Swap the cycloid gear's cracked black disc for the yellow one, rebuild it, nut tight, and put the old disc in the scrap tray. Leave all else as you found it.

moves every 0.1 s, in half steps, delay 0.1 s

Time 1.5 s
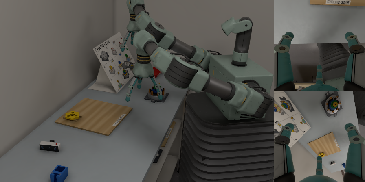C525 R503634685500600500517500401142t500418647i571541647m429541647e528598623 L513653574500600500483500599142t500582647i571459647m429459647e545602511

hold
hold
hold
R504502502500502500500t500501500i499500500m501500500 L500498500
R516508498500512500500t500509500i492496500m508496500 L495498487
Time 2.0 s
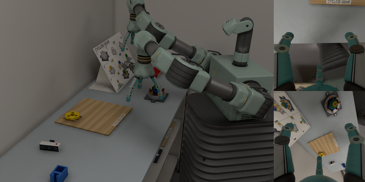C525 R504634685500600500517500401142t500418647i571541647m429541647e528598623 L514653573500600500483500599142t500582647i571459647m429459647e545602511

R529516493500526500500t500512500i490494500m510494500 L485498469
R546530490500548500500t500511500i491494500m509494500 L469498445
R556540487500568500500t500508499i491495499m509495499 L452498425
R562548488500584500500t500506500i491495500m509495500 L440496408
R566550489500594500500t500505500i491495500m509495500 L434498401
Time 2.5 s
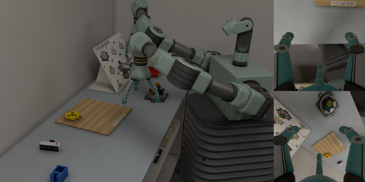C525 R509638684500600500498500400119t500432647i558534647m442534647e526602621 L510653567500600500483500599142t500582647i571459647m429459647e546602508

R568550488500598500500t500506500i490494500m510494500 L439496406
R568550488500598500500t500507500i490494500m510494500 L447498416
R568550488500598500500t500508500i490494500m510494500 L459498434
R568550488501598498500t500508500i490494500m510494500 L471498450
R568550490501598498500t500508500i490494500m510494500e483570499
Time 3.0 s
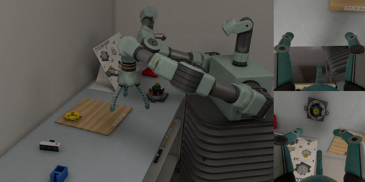C525 R521648682499600500440499420090t500442647i544525647m456525647e522615618 L498653551500600500483500599142t500582647i571459647m429459647e548603502

R566550489498598499500t500508500i490494500m510494500e486562503
R566550489500598500500t500508500i489494500m511494500e489556500
R566550489500594500500t500512500i495497500m505497500e489558504
R556542492500580500500t500512500i495497500m505497500e491550505
R544534493498560499500t500512500i497498500m503498500e493538506 L503498499
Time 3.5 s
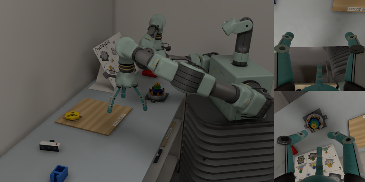C525 R534659680500600500402500478057t500458647i529517647m471517647e519626618 L496653547500600500483500599142t500582647i571459647m429459647e549603501

R528520495498538499500t500504499i493496498m507496498e496526500
Rt500516495i477487490m523487490e498514499
Rt500504499i495497499m505497499
Rt500514496i488493495m512493495
Rt500496503i512507505m488507505 L503498499
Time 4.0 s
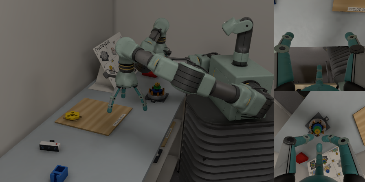C525 R538662679500600500400500500025t500473644i515509643m485509643e518631619 L496653547500600500483500599142t500582647i571459647m429459647e549603501

hold
Ri512507504m488507504
hold
R504496500t500499500 L504496500
L505496498
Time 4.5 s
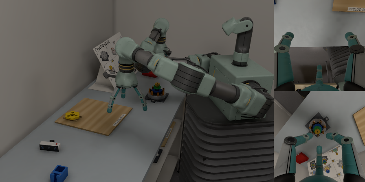C525 R538662679500600500400500500044t500470647i526515647m474515647e518631619 L496653547500600500483500599142t500582647i571459647m429459647e549603501

hold
R504496500
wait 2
R504506502500514500500e499512497
R503514503500532500500e498518499
R501524507500562500500e497528503
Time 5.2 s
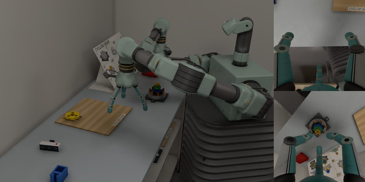C525 R539662679500600500400500501045t500470647i526515647m474515647e518631620 L496653547500600500483500599142t500582647i571459647m429459647e549602501

R500528509500588500500e496532500
R502530510500608500500e496534505
R502530510502618501500e498534505
R502530510500622500500e497536507
R502528510500624500500e497534503
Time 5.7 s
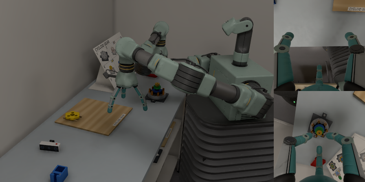C525 R539668681500600500414500552045t500470647i526515647m474515647e517635621 L496653547500600500483500599142t500582647i571459647m429459647e549603501

R503528508500626500500e498534505
R503528508500626500500e498532504
R503530508500626500500e499530502
R502530510500624500500e499530502
R502530510500622500500e499532502
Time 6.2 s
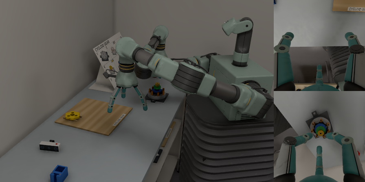C525 R539674683500600500479500598045t500470647i526515647m474515647e517641623 L496653547500600500483500599142t500582647i571459647m429459647e549603501

R500528509502618501500e501536503
R501530507500596500500e501534503
R502532505500572500500e502532496
R503536503500542500500e502532490
R504540502
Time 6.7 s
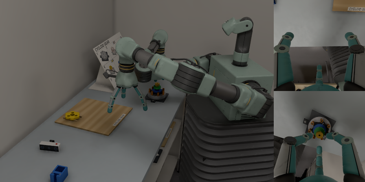C525 R538680684500600500547500588045t500470647i526515647m474515647e517646624 L496653547500600500483500599142t500582647i571459647m429459647e549603501

R503540499
R503536499
R503526499
hold
hold
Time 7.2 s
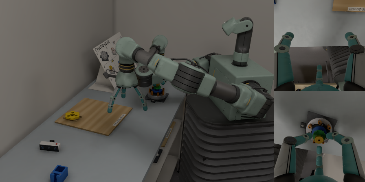C525 R538687685500600500555500584045t500470647i526515647m474515647e518652623 L496653547500600500483500599142t500582647i571459647m429459647e549603501

hold
hold
R501498498t500505500i496498500m504498500
R502500496500498500500
R502500496500496500500t500505500i495497500m505497500
Rt500505500i495497500m505497500
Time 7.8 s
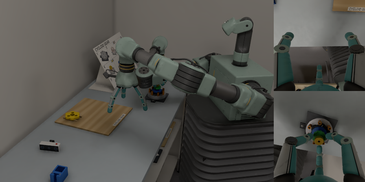C525 R538688684500600500555500584039t500473647i524514647m476514647e518653623 L496653547500600500483500599142t500582647i571459647m429459647e549602501

R503498499500494500500t500505500i495497500m505497500
R503496499500494500500t500505500i495497500m505497500
R502496501500492500500t500505500i495497500m505497500
R502496501500488500500t500505500i495497500m505497500
R503498499500478500500t500501500i500500499m502499500
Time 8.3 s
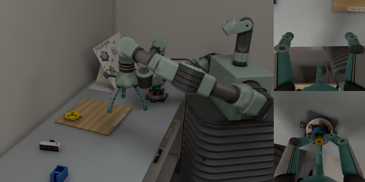C525 R538689684500600500552500586024t500480647i518510647m483510647e518653623 L496653547500600500483500599142t500582647i571459647m429459647e549602501

R503498499500466500500t500508496i490494495m510494495
R503498499500456500500t500516492i481488488m519489488
R503498499500448500500t500516492i481488489m520490488
R503496499500444500500
R504496500502438501500t500517491i481486488m524490486 L504496500
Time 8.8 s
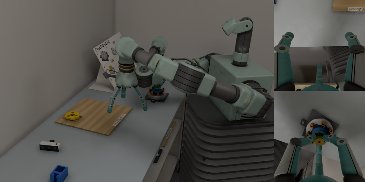C525 R538689684500600500533500594020t500482647i514510646m483507647e518651622 L496653547500600500483500599142t500582647i571459647m429459647e549602501

R504496500501434503500t500519490i480484486m527490484
R502496501499428502500t500520489i479482484m528491483e499470487
R502496501500426500500i480480484m527494484
R502496501500424500500i481478485
R502494501500426500500i483476485m528498485
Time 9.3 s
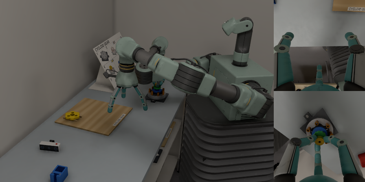C525 R539689684500600500495500600019t500483646i512513646m483503646e518646621 L496653547500600500483500599142t500582647i571459647m429459647e549602501

R502494501500430500500i484474485m529500485
R502494501500448500500i486472485m530503485
hold
Rt499519490i486471484m530504485
hold
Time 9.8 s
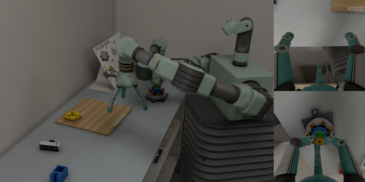C525 R539689684500600500453501588018t500483646i513513646m484503645e518641620 L496653547500600500483500599142t500582647i571459647m429459647e549602501

hold
R495496496i475480483m523496487
R493496495502498501500t499516492i474486485m518494490
R493496495501482503500t500513493i475491488m513495493
R493496495501462503500t500511494i477492489m511496494e504478491
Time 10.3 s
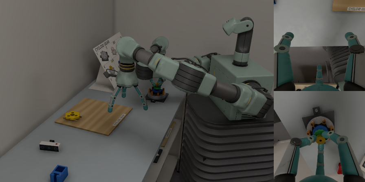C525 R540689685501600500450501587019t500484646i523503647m491511644e518641620 L496653548500600500483500599142t500582647i571459647m429459647e549603501

R493496497499426502500t500510495i480493491m510497495
R495496498499394502500t500509496i481493492m510497495
R495496498500372500500t500508496i483492492m511499495
R497496497499360502500i485491492
R497496497500354500500t500508497m511500496
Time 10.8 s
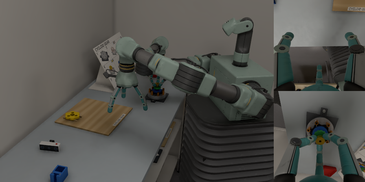C525 R539689685500600500416500555020t500483646i519508647m486509646e518634619 L496653547500600500483500599142t500582647i571459647m429459647e549603501

R498496495499352502500t500507497i486492493e512428492
R498496495500352500500
R501496494500352500500m510500496
R501496494500352500500i486493493
R502496495500352500500e519430502
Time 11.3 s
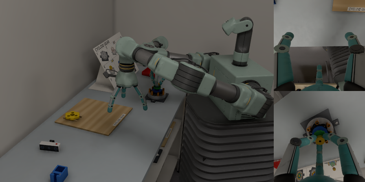C525 R538689685500600500404500473020t500483646i519508647m486508646e520621618 L496653547500600500483500599142t500582647i571459647m429459647e549602501

R502496495500352500500
R504496495500352500500
R504496495500352500500
R506496496500352500500e525434513
R506496496500352500500t501506497i485493493m510500496
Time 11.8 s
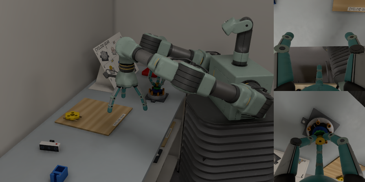C525 R538689685499600500476500403020t500483646i519509647m486508646e524608620 L496653547500600500483500599142t500582647i571459647m429459647e549602501

R506496496500352500500
R508496497501352498500e531434524
R507496499501352498500
R507496499501352498500
R506496501500352500500
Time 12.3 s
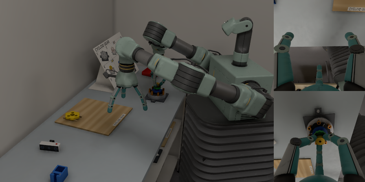C525 R538688684500600500566500425020t500483646i518510647m485508646e529595624 L496653547500600500483500599142t500582647i571459647m429459647e549602501

R506496501500360500500
R506496501500374500500
R505496502500410500500
hold
hold
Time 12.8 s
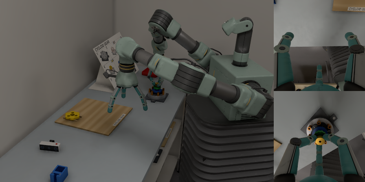C525 R538688684500600500600500501020t500483646i518510647m485508646e535584631 L496653547500600500483500599142t500582647i571459647m429459647e549602501

hold
Rt501505498i486493493
hold
R502498501500500500500
hold
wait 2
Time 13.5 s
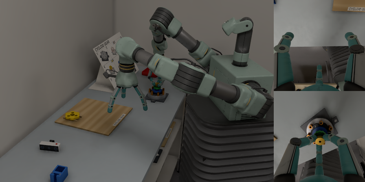C525 R538688684500600499599501511020t500483646i517510647m484508646e536583632 L496653547500600500483500599142t500582647i571459647m429459647e549602501

R502498501500500500500
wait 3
Rt501505498m510498496
R504498502500502500500t500502499i493496497m505500498
R505496502503506499500t500499500i501500500m500501500
R505496502503514499500t500498500i501501500m499501500
R504498502503526499500t500497500i503501500m498502500
R504498500500560500500t500497500i503502500m498502500
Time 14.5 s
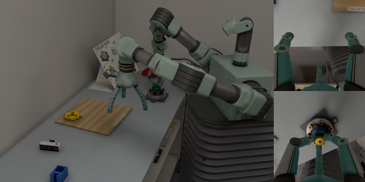C525 R538688684500600500600500509023t500482646i518511647m482509647e536583631 L496653547500600500483500599142t500582647i571459647m429459647e549602501

R504498500500598500500t500497500i503502500m498502500
R504498500500628500500t500497500m498502500
R503498499500642500500
R501498498500648500500t500498500m499501500
R501498498500650500500e467570466
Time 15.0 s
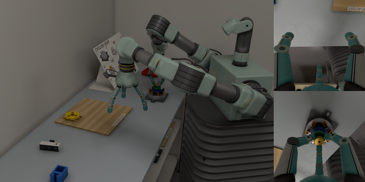C525 R538688684500600500588500452031t500477646i521513647m480511647e531591626 L496653547500600500483500599142t500582647i571459647m429459647e549602501

R503498499500650500500
R503498499500650500500
R503498499500650500500
R503498499502650501500
R502498501502650501500e478572481
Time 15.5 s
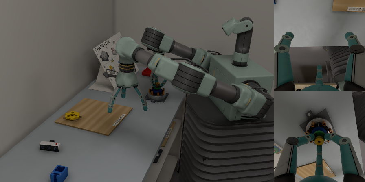C525 R538688684500600500510500400033t500476646i522513647m479512647e525604621 L496653547500600500483500599142t500582647i571459647m429459647e549602501

R502498501500650500500
R502496501500650500500
R502496501500650500500
R503498499500650500500
R501498498500650500500e486570492
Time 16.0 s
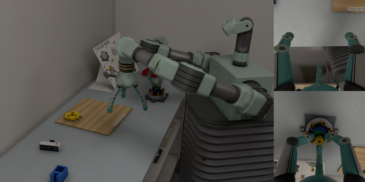C525 R538688684500600500423500436033t500476646i522513647m479512647e521618618 L496653547500600500483500599142t500582647i571459647m429459647e549602501

R503498499500650500500
R503498499502650501500
R503498499502652501500
R503498499502652501500
R502498501499650502500
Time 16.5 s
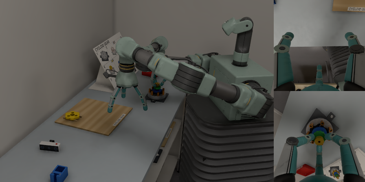C525 R538688684500600500404500528033t500476646i522513647m479512647e519631617 L496653547500600500483500599142t500582647i571459647m429459647e549602501

R502498501499650502500e495568511
R502498501499650502500
R502498501500650500500
R503498499500650500500
R503498499500648500500
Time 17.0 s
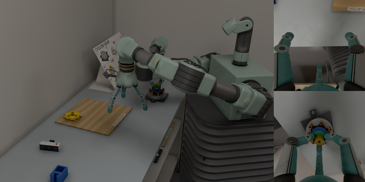C525 R538688684500600500470500595033t500476646i522513647m479512647e518644620 L496653547500600500483500599142t500582647i571459647m429459647e549602501

R503496499500642500500
R502496501502628501500
R502498501500592500500
hold
R503498499
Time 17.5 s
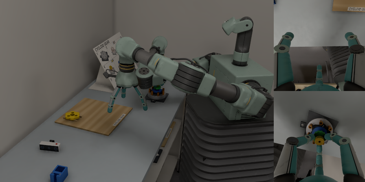C525 R538688684500600500555500584033t500476646i522513647m479512647e518655623 L496653547500600500483500599142t500582647i571459647m429459647e549602501

hold
hold
hold
Rt500503500i496497499m504498500
R502496501502496501500t500504500i495497499
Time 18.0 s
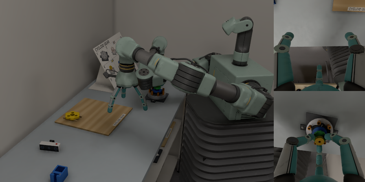C525 R538688684500600500563500578033t500476646i522513647m479512647e518655624 L496653547500600500483500599142t500582647i571459647m429459647e549602501

Ri495497500m504498500
R503498499502492501500t500504500i496498500m505498500
R503498499500480500500t500504500i496498500m500500499e501490494
R503498499500460500500t500502501i499500500
R503498499500424500500t500502499i495497498m506497498
